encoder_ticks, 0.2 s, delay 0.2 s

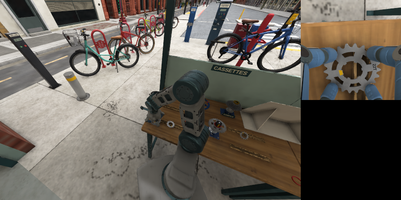R joints 39 -77 13 135 15 27 113, 467 12 28, 19 -14 -97, 12 -98 16, 69, tips 0 -42 158, 46 0 157, 0 47 157, -44 0 158. Torso joints 595. Base. Head -12 45. Camera 19 147 719, 69 -15 -71, -21 -98 0
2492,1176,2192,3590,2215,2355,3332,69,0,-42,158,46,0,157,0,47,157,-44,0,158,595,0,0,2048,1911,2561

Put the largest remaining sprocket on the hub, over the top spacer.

2494,1176,2187,3591,2217,2358,3329,54,0,-34,155,31,0,154,0,31,154,-31,0,155,594,0,0,2048,1911,2561
